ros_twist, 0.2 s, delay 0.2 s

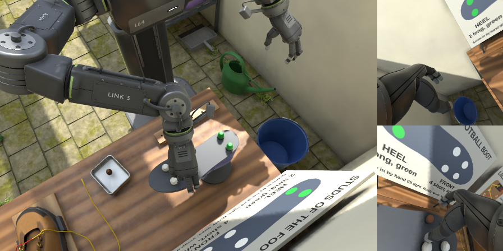R 591 -164 222, 1 0 -100, 93 -37 0, 71, tips 13 -3 105, 20 81 106, 6 80 106, -9 33 56, -18 33 50. L 450 206 286, 0 0 -100, -95 -32 0, 53, tips 13 -7 104, 20 -72 106, 5 -72 105, -8 -34 55, -18 -33 50. Base. Camera 762 -246 864, -39 20 -90, 52 86 -4

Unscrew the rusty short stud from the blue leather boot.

right_twist: {linear: {x: 0.000, y: 0.000, z: 0.000}, angular: {x: 0.00, y: 0.00, z: 0.00}}
right_gripper: {position: 0.037}
right_thumb: {thumb_x: 0.000, thumb_y: 0.042, thumb_z: 0.001}
right_index: {index_x: 0.000, index_y: -0.033, index_z: 0.000}
right_middle: {middle_x: 0.000, middle_y: -0.033, middle_z: 0.000}
right_ring: {ring_x: 0.000, ring_y: 0.000, ring_z: 0.000}
right_little: {little_x: 0.000, little_y: 0.000, little_z: 0.000}
left_twist: {linear: {x: 0.000, y: 0.000, z: 0.000}, angular: {x: 0.00, y: 0.00, z: 0.00}}
left_gripper: {position: 0.053}
left_thumb: {thumb_x: 0.000, thumb_y: 0.000, thumb_z: 0.000}
left_index: {index_x: 0.000, index_y: 0.000, index_z: 0.000}
left_middle: {middle_x: 0.000, middle_y: 0.000, middle_z: 0.000}
left_ring: {ring_x: 0.000, ring_y: 0.000, ring_z: 0.000}
left_little: {little_x: 0.000, little_y: 0.000, little_z: 0.000}
cmd_vel: {linear: {x: 0.000, y: 0.000}, angular: {z: 0.00}}
